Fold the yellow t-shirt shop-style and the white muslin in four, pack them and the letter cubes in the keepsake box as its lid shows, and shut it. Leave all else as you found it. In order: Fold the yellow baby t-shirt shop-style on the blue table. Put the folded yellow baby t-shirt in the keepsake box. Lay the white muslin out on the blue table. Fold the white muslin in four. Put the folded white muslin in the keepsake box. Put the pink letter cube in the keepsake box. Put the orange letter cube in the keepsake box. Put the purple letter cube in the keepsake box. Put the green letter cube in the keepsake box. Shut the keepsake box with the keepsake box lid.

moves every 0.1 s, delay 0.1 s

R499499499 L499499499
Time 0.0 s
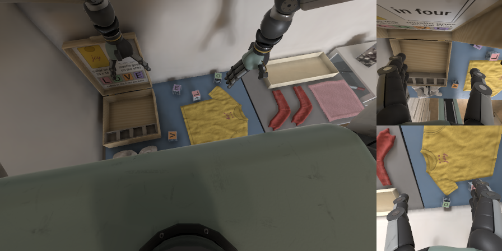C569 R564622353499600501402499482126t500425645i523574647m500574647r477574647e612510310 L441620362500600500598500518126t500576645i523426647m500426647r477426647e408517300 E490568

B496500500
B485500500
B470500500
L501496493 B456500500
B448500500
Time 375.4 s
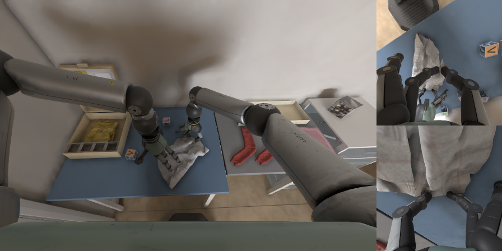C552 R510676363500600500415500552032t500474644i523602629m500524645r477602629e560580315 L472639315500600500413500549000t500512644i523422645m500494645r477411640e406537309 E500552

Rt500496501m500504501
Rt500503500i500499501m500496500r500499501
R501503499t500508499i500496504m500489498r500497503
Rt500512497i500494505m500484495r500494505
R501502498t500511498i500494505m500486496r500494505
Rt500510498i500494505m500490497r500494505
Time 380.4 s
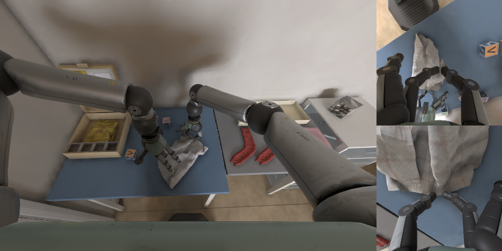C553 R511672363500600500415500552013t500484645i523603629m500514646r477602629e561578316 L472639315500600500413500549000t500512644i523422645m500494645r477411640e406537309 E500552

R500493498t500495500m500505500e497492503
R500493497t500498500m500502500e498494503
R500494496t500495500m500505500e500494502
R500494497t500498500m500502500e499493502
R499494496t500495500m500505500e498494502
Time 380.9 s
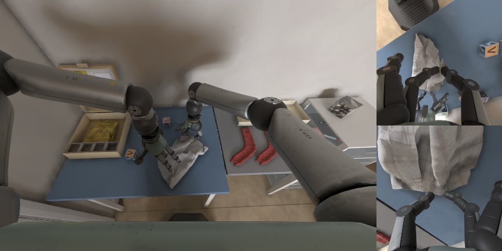C553 R510669363500600500415500552021t500480645i523603629m500519646r477602629e563574317 L472639315500600500413500549000t500512644i523422645m500494645r477411640e406537309 E500552

R499496495t500498500m500502500e498495502
R499496495t500495500m500505500e498495502
R499497495t500498500m500502500e497495502
R499499495t500495500m500505500e497498501
R498500494t500493500m500507500e498501500
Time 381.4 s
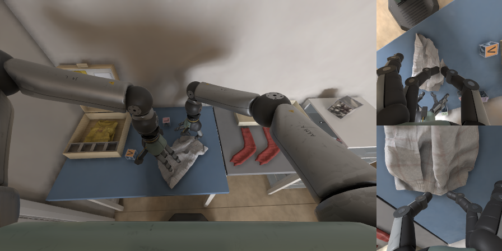C553 R509668361500600500415500552030t500476645i523603629m500524646r477602629e563572318 L472639315500600500413500549000t500512644i523422645m500494645r477411640e406537309 E500552

Rt500491500m500508500e499502499
hold
hold
hold
R499502499500499500500t500501500m500499500
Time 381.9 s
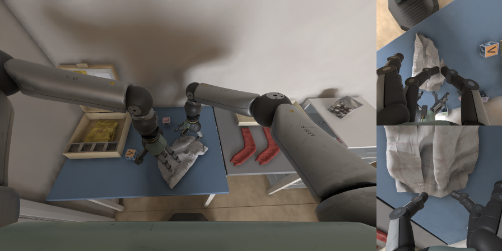C553 R509668360500600500415500552047t500467645i523603629m500532646r477602629e563572318 L472639315500600500413500549000t500512644i523422645m500494645r477411640e406537309 E500552

R498505500500498500500t500502500
R498506501500498500500m500497500
R499506500500498500500t500506499i500497503m500491499r500497502
R500506499t500501500i500500501m500499500r500501500
R500506498
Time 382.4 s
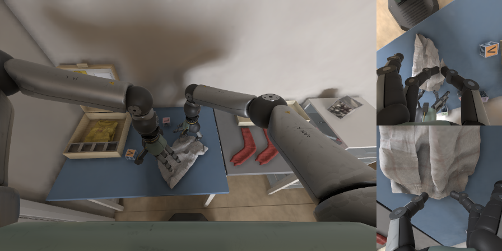C553 R508672360500600500413500549038t500470645i523602630m500526646r477601631e561574317 L472639315500600500413500549000t500512644i523422645m500494645r477411640e406537309 E500552

R500506499i500501499
R500506499500500500500
R501504499
hold
hold
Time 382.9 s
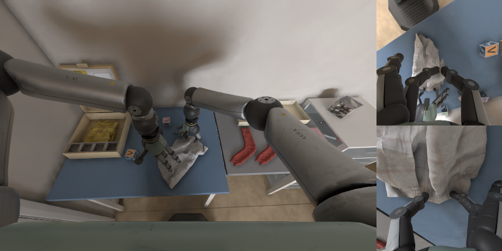C553 R508675360500600500413500549042t500469645i523601630m500529646r477603629e559575317 L472639315500600500413500549000t500512644i523422645m500494645r477411640e406537309 E500552

hold
hold
R501500498
R501502498
R501504499
R500504499
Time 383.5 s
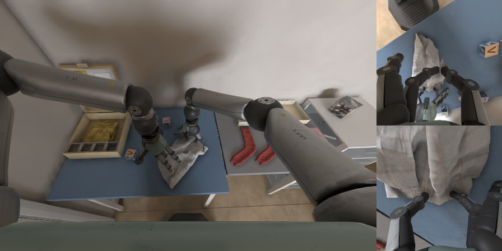C553 R508676360500600500413500549042t500469645i523601630m500529646r477603629e559576316 L472639315500600500413500549000t500512644i523422645m500494645r477411640e406537309 E500552

R500503498
R501503498
hold
R501502498m500501501
hold
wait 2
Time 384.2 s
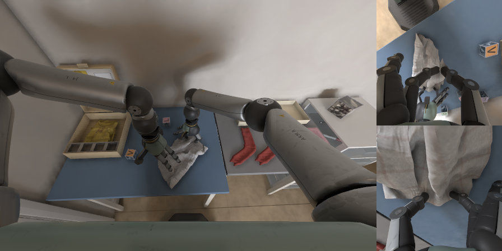C552 R508676361500600500413500549042t500469645i523601630m500529646r477603629e559576317 L472639315500600500413500549000t500512644i523422645m500494645r477411640e406537309 E500552

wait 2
Rt500505499i500500499m500494499r500498502
Rt500509498i500497502m500487497r500494505
Rt500513497i500494505m500482495
Rt500512497i500494505m500485496r500494505
Rt500510498i500495503m500490498r500494505
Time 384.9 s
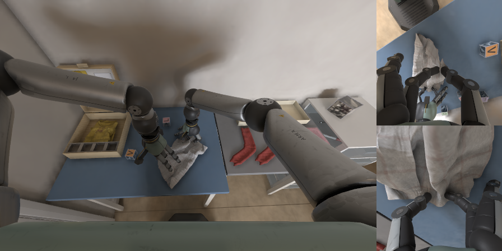C552 R508676360500600500413501549016t500479642i523594637m500513642r477597634e558576316 L472639315500600500413500549000t500512644i523422645m500494645r477411640e406537309 E500552

Rt500508499i500496502m500494499r500494505
R500500499t500504500i500497502m500498501r500493505
R500501499t500501501i500493504m500502502r500494504
Rt500499502m500504503r500497502
Ri500498501m500505503
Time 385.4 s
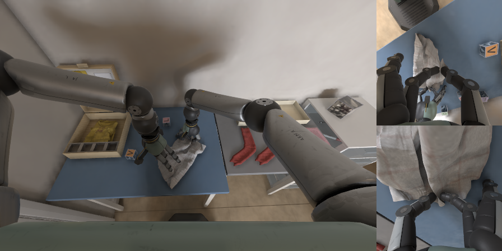C552 R508677361500600500413500549007t500485642i523585642m500510643r477589640e558576316 L472639315500600500413500549000t500512644i523422645m500494645r477411640e406537309 E500552

Rt500497502m500504502r500501499
R501502498t500497502i500504498m500504502r500502498
Rt500496502i500509494m500506502r500507495
Rt500494502i500512492m500508502r500511492
R501502498t500493502i500514489r500511491
Rt500492503m500508503
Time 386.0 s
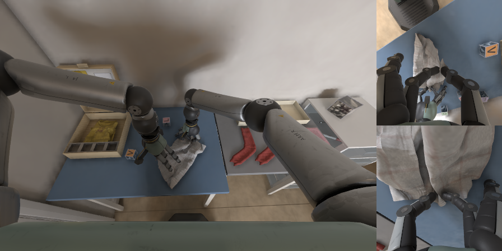C552 R508676361500600500413500549013t500484643i523597634m500515645r477599632e558576316 L472639315500600500413500549000t500512644i523422645m500494645r477411640e406537309 E500552

R501502499t500492503m500508503
Rt500497501i500502498m500502501
R502502498t500502500i500498502m500495499r500503498
R502502498t500506498i500494505m500489496r500499500
Rt500507498m500488496r500496503
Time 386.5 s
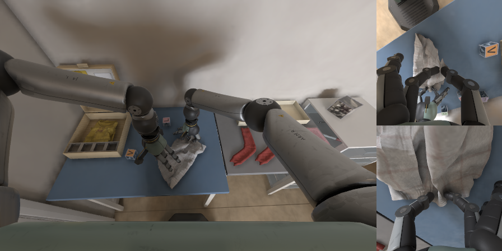C552 R508676361500600500413500549015t500482644i523602630m500515645r477599633e559576316 L472639315500600500413500549000t500512644i523422645m500494645r477411640e406537309 E500552

Rt500509498i500494505m500488496r500494505
Ri500494505m500492497r500493505
Rt500507499i500493505m500493498r500493505
R500501499t500507498i500493505r500494504
Rm500492497r500494504
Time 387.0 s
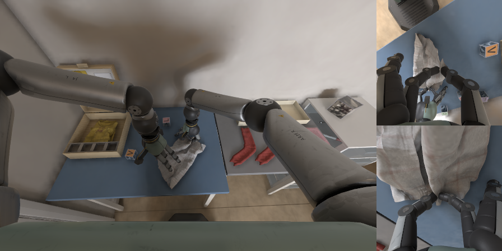C552 R508676361500600500413500549000t500488643i523592638m500505642r477590639e558576316 L472639315500600500413500549000t500512644i523422645m500494645r477411640e406537309 E500552

Rt500507498i500495503r500495503
R501502498
Rm500491497
Ri500496502r500498501
Rt500508497r500498501
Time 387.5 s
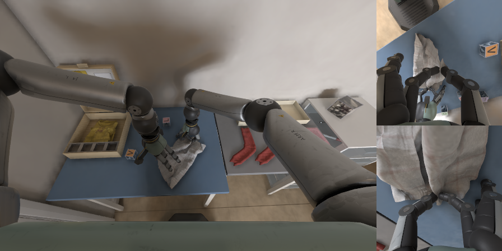C552 R508676361500600500413500549000t500488643i523583643m500505643r477583643e558576316 L472639315500600500413500549000t500512644i523422645m500494645r477411640e406537309 E500552

Ri500496502m500490496
Ri500497502r500498501
Ri500497501
Rr500498501
hold
R500499498500500501500i500497501
R501494498501500503500r500499500
R501489499502500504500i500498501
R501485500503500504500r500499500
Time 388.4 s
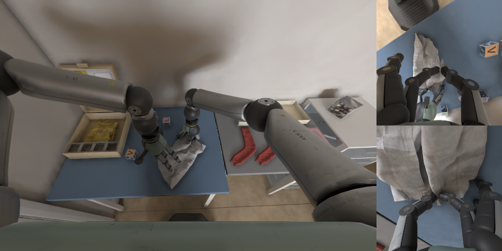C553 R508675360498600501413498549000t500488643i523578645m500505643r477580644e563576316 L472639315500600500413500549000t500512644i523422645m500494645r477411640e406537308 E500552

R501485499503500504500r500498501
R501486499502500504500
R500486500502500505500r500498501
R500487500502500504500
R501487500502500504500
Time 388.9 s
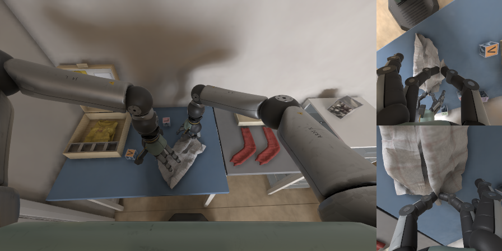C553 R507667361490599505413489549000t500488643i523578645m500505643r477578645e572573317 L472639315500600500413500549000t500512644i523422645m500494645r477411640e406537309 E500552

R501486501502500504500
R501486501502500504500
R500487501502500504500
R500487501503500505500
R500487501503500505500
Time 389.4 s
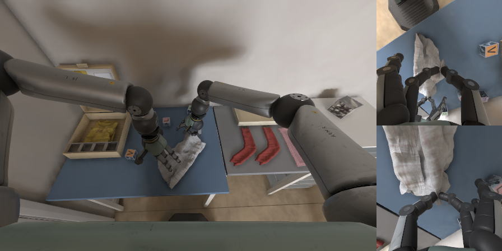C553 R507660362483598509415480548000t500488643i523578645m500505643r477578645e580572316 L472639315500600500413500549000t500512644i523422645m500494645r477411640e406537309 E500552

R500487501502500504500
R500487502502500504500
R500490501502500503500
hold
hold
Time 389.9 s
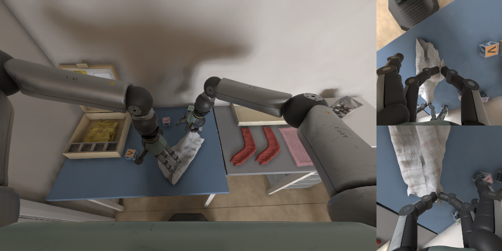C553 R507654363476596513416472547000t500488643i523578645m500505643r477578645e585571315 L472639315500600500413500549000t500512644i523422645m500494645r477411640e406537309 E500552

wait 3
R500500499
hold
R500500499
hold
hold
R498495501501500501500
R496490504501500502500
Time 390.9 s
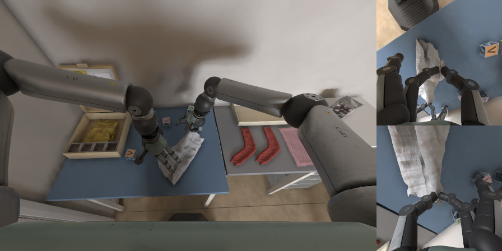C553 R506654364475596514416472547000t500488643i523578645m500505643r477578645e585571315 L472639315500600500413500549000t500512644i523422645m500494645r477411640e406537309 E500552

R495488505501500502500
R495489505501500502500
R495490505501500502500
R496489506501500502500
R496489505502500502500
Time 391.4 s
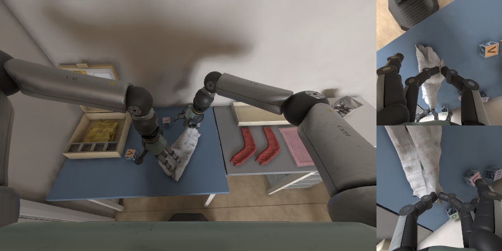C553 R504649367472595515417468546000t500488643i523578645m500505643r477578645e584569316 L472639315500600500413500549000t500512644i523422645m500494645r477411640e406537309 E500552

R495489505502500502500
R495489505501500502500
R495489505501500502500e497493502
R496489505501500502500
R496490505501500502500
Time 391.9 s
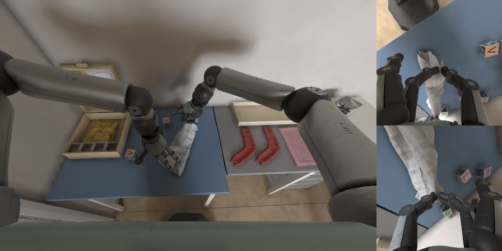C553 R500642371468593518419463546000t500488643i523578645m500505643r477578645e584566317 L472639315500600500413500549000t500512644i523422645m500494645r477411640e406537309 E500552

R498494502
hold
hold
R500499499
hold
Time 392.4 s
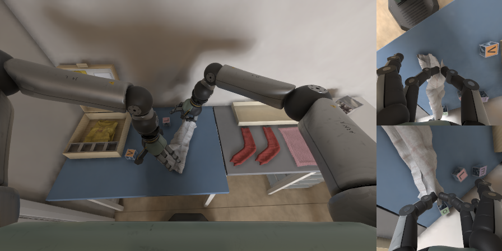C553 R500641372467593518419463545000t500488643i523578645m500505643r477578645e583565317 L472639315500600500413500549000t500512644i523422645m500494645r477411640e406537309 E500552

hold
hold
hold
R501506498501500501500 L500500499
R501513498501500502500 L500501499
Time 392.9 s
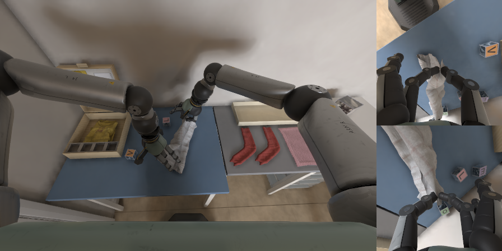C553 R500642372467593519419462545000t500488643i523578645m500505643r477578645e584566317 L472639315500600500413500549000t500512644i523422645m500494645r477411640e406537309 E500552

R501516498501500502500 L501502499
R501513498502500502500 L501502498
R500513497502500502500
R500511497501500502500 L501501498
R501511496
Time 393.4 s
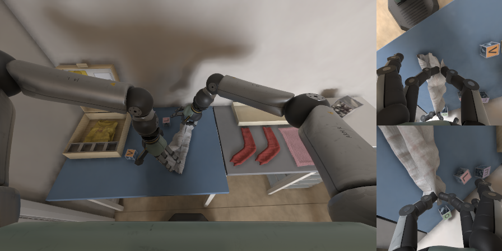C553 R500650371464591520421458544000t500488643i523578645m500505643r477578645e586572315 L472640315500600500413500549000t500512644i523422645m500494645r477411640e406538309 E500552

R502510497 L501501498
R504509496
R506509494 L502500498
R508508493500500499500 L503500498
R509507493 L503500498
